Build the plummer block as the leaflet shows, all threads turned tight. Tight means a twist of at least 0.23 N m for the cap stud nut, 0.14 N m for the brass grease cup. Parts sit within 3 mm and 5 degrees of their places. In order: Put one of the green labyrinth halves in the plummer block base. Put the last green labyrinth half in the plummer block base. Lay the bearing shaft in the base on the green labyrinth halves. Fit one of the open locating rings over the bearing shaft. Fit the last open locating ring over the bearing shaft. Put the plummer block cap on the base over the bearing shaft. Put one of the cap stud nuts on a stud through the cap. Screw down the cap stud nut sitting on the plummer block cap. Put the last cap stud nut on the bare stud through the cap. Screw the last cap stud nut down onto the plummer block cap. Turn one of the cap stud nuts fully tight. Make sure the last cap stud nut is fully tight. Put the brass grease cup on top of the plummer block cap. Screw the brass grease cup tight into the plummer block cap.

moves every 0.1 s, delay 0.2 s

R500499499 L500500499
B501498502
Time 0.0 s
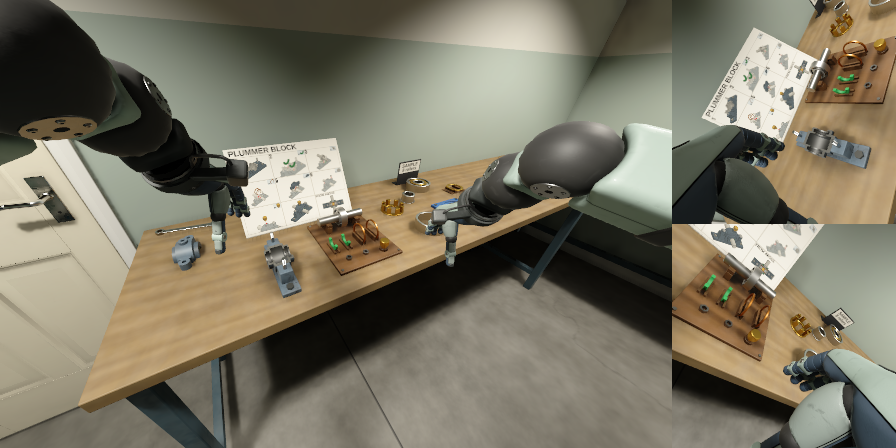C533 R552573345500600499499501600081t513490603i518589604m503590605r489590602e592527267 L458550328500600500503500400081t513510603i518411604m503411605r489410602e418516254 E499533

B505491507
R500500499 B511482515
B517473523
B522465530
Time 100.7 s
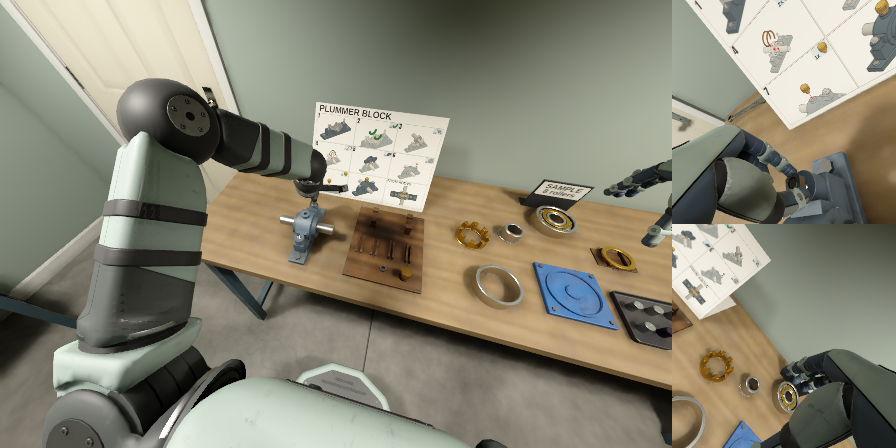C552 R610567308500600499524501597081t513490603i518589604m503590605r489590602e613534224 L480629376499600499515500401004t513472604i515448605m505463558r492466552e453535313 E514552

L500498499500561498500r500500498
L499497500501561498500
L499497500501561499500t502484494i503517493m500500498r500499498
L499497500501557499500t501488496i502512496
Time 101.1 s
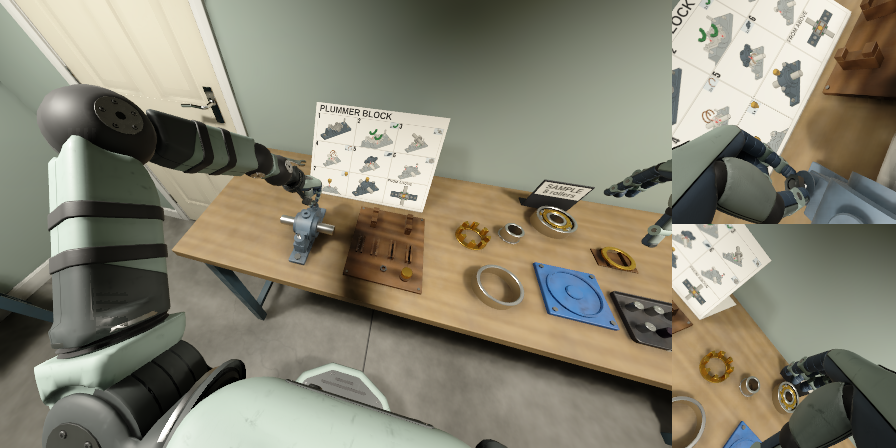C552 R610567308500600499524501597081t513490603i518589604m503590605r489590602e613534223 L481629376500600499434499425004t513473604i513448605m505463555r492466550e434536312 E514552

L499497500501536499500t500496499i501504499m500499500r500500501
Lt499500500i500499500m500500501r500501501
L499498499t499501500
L499498499500495500500
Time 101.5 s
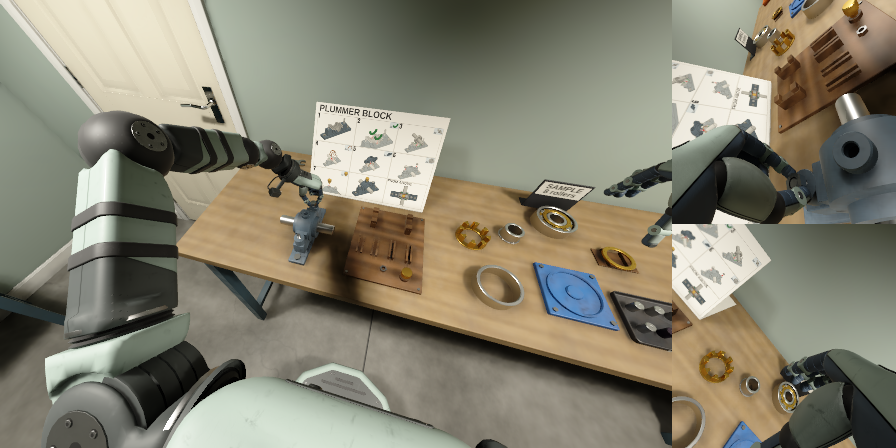C552 R610567308500600499525501597081t513490603i518589604m503590605r489590602e613534223 L480629376500600500402500480006t515473604i513448605m506463554r492466549e432545316 E514552

L500500499499478501500t499501500i500500499
L500500499499460501500t499503500i500498500e494484490
L500500498500450501500i500497500
L500499498500448500500t499500500i500499501m500500508r500500506
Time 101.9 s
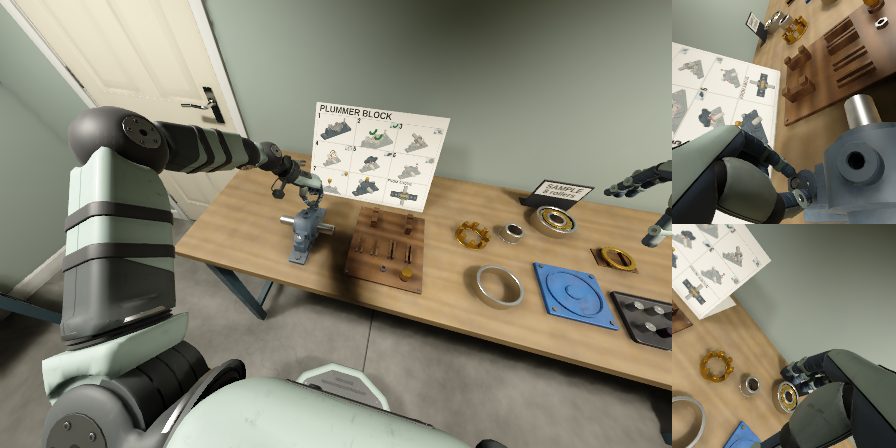C552 R610567308500600499525501597081t513490603i518589604m503590605r489590602e613534223 L480629376500600499408500460008t513475604i513446605m506463555r492467549e432543315 E514552

L500500499500448500500
L500500500500452501500t500492498i501507498m500500505r500499504
L500500500501469501500t500499500i500502500m500500502r500499502
L500499500501492500500i500502500
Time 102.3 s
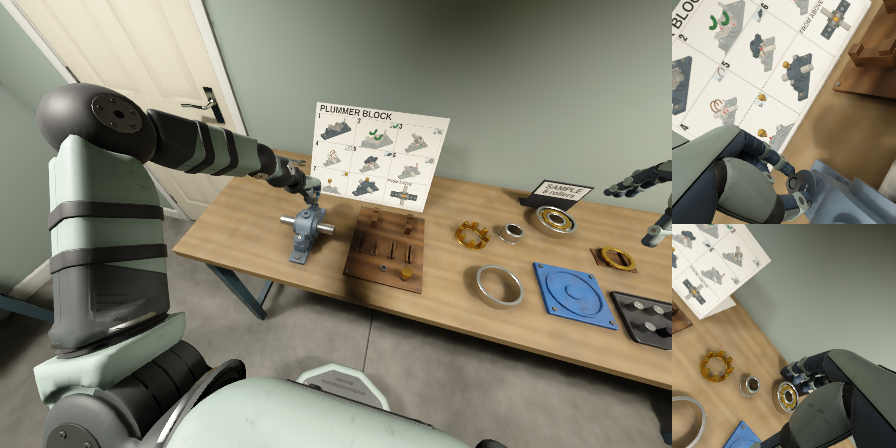C552 R610567308500600499525501597081t513490603i518589604m503590605r489590602e613534224 L480629376500600499459500409009t513476604i513444606m506464561r492467554e434536312 E514552

L499499499500519499500t501493498i501507498m500500499r500500499
L497499499500540499500t502485495i502515494m500500497r500500497
L497499500500551499500t502481494i503518493
L497499500501553500500m500500497
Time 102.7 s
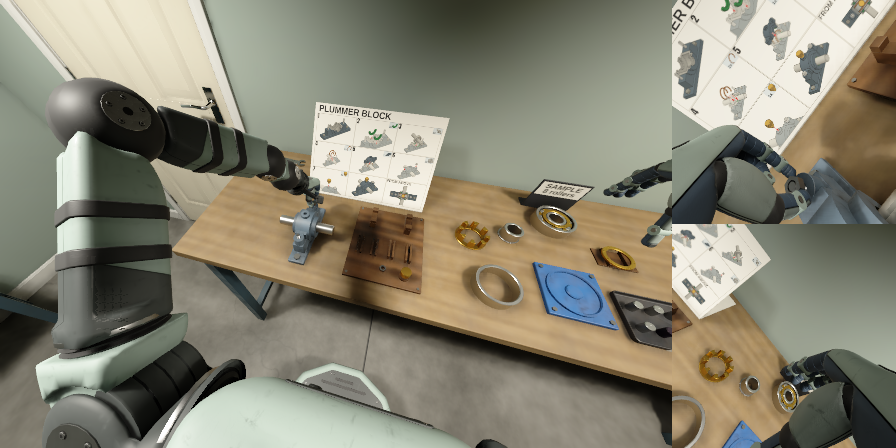C552 R610567308499600499525501597081t513490603i518589604m503590605r489590602e613534224 L480629376500600500459500409006t513474604i513447605m506464561r492466555e437534312 E514552

L497498501501554500500t498484494m500500497r500500498
L497498501501551499500t498488496i501511496m500500498
L497499501501532499500t499496499i500504499m500500501r500500499
Lt500501500i499500500r500500501
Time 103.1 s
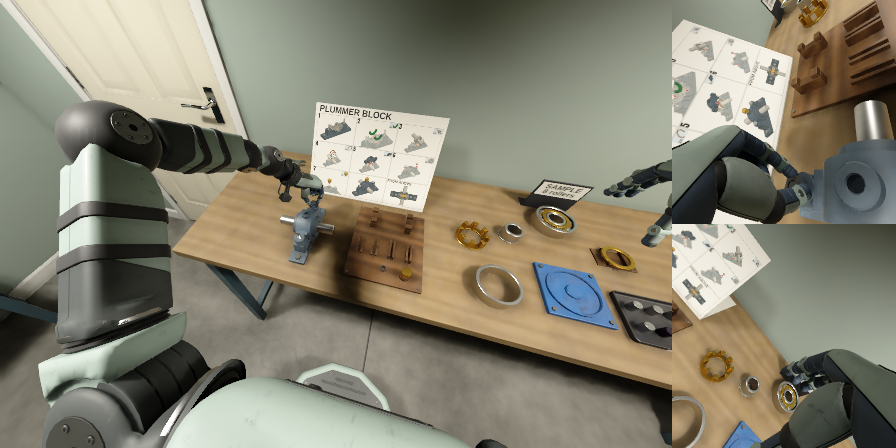C552 R610567309500600499524501597081t513490603i518589604m503590605r489590602e613534224 L481629376500600499408499462002t516472604i514450604m506464557r492466552e431541315 E514552

L498498501500502500500i500499500
Lt499501500
Li500500499
Lt499501499i500500499
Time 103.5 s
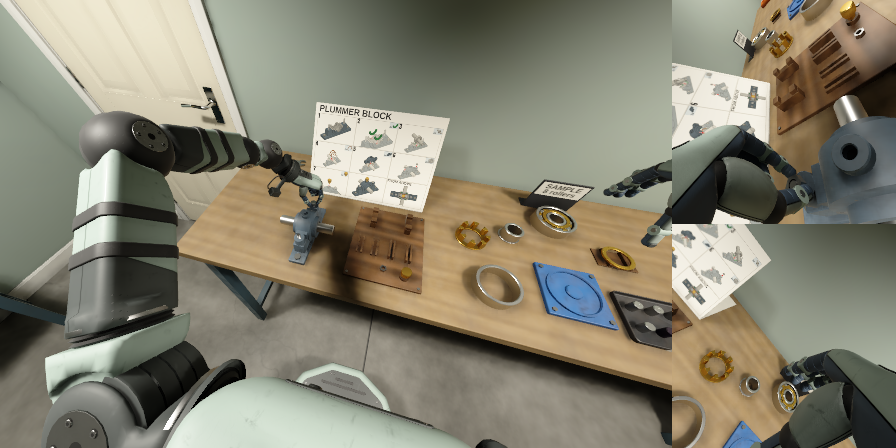C552 R610567308500600499525501597081t513490603i518589604m503590605r489590602e613534224 L480629376500600499402500480005t517473604i514447605m506464559r492466552e432545317 E514552

L499500500501496500500
L499500500500477500500t498501500
L499500499500456500500t498501500e493482489
L499500498500445501500t498500500
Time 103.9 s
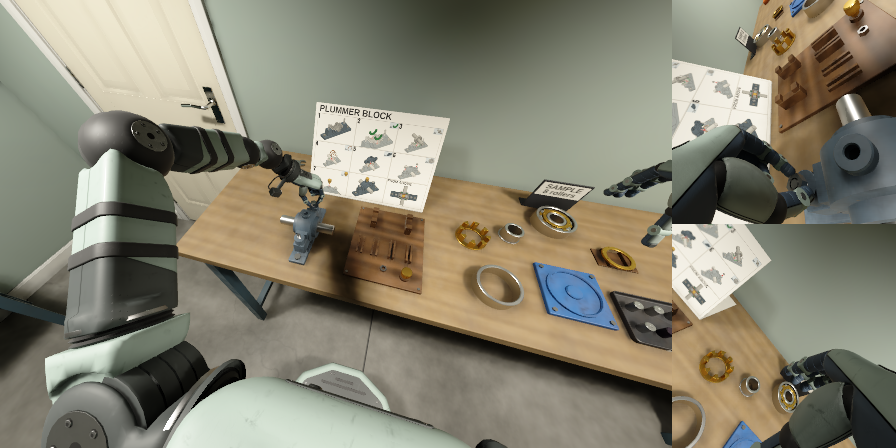C552 R610567308500600499525501597081t513490603i518589604m503590605r489590602e613534223 L480629376500600500403500474007t517475603i514446604m506464559r492466552e432545316 E514552

L499500498500443501500
L499500499500443501500t500499500
L500500500500443500500t497501501i499496501m499500504r500500503
L500500500500443500500t497498501
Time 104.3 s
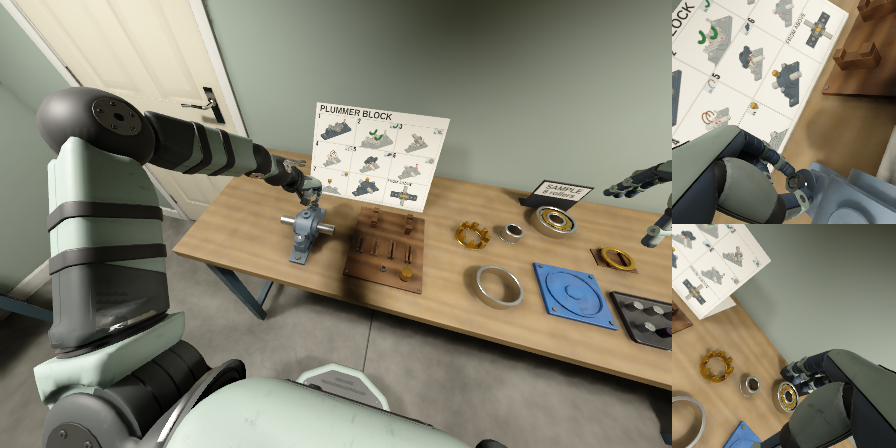C552 R610567308500600499525501597081t513490603i518589604m503590605r489590602e613535224 L480630376500600499449499414008t515475604i514446604m506464559r492466552e433537312 E514552

L499500499500447501500t499492498i501506499m500500502r500500502
L499500499500466501500t501481493i502519494m500500498r500500498
L499500499500490500500t504472487i505529487
L497500500500520499500t504471485i505529485m500500497e477499500
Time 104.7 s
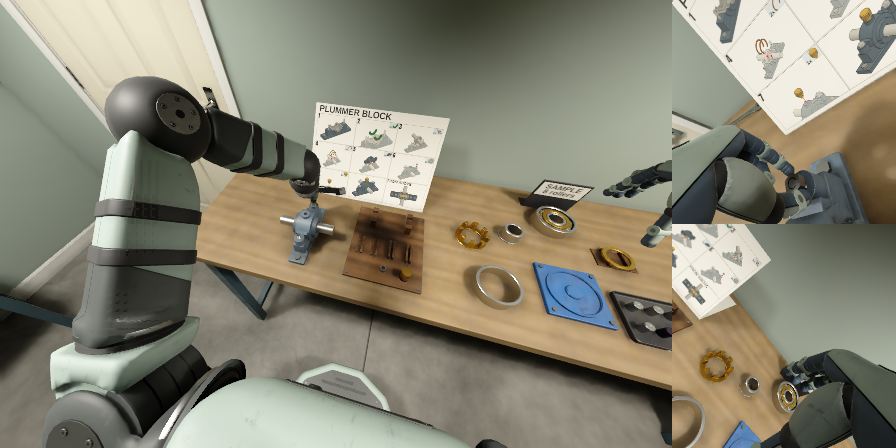C552 R610567308500600499525501597081t513490603i518589604m503590605r489590602e613534224 L480629376500600500523500403006t513473604i514446605m505464562r492466555e451534312 E514552

L497499500500543499500t505470485i506529485m500500497r500500498
L498498500500555499500t504469484r500500498
L499498500501558499500t503470484m500500497r500500498
L499498500501558499500t502473486i505526487r500500498
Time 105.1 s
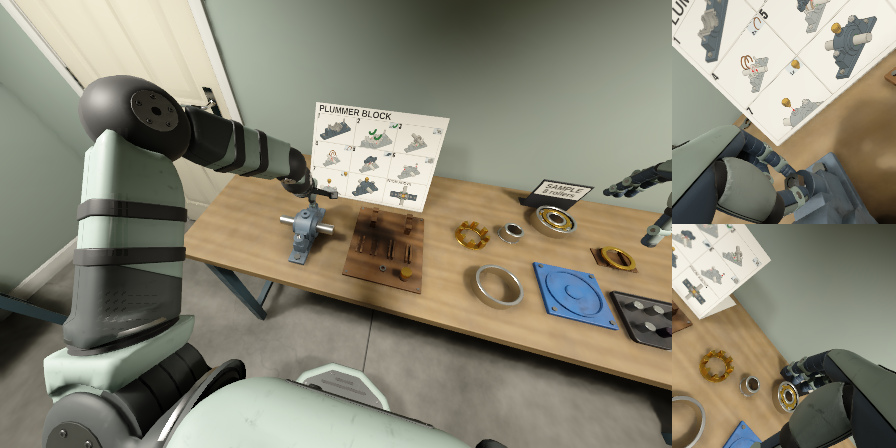C552 R610567308500600499524501597081t513490603i518589604m503590605r489590602e613534224 L480630376500600499488499401003t514471604i513448604m505464558r492466552e445534312 E514552

L499498500501559499500t502475488i505523489m500500497r500500498
L499498500501559499500t501478491i504521491r500500498
L499498500501554499500t501483494i503516494
L499498500501535499500t500494498i501506498m500500501r500500501
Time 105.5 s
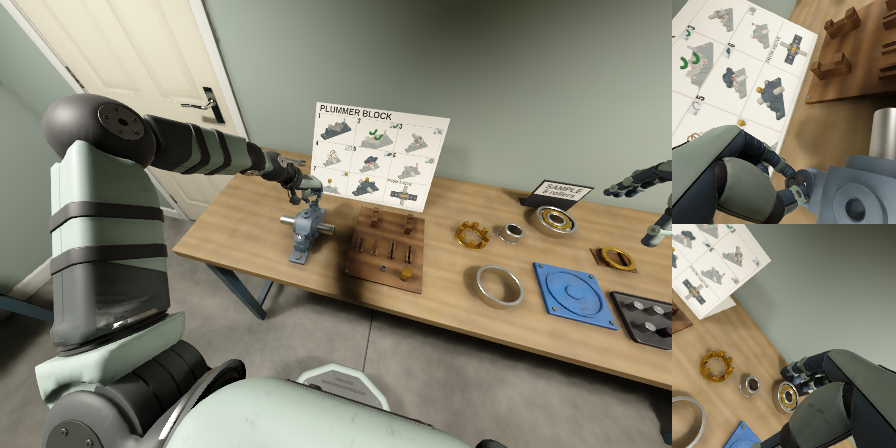C552 R610567308500600499524501597081t513490603i518589604m503590605r489590602e613534224 L480630376500600499418499442003t514471603i513448604m505464555r492466549e431539313 E514552

Lt500500499i500499500
L499498499500502500500
L499498499500495500500t499500500i500499500
L500499500500476500500t499500500
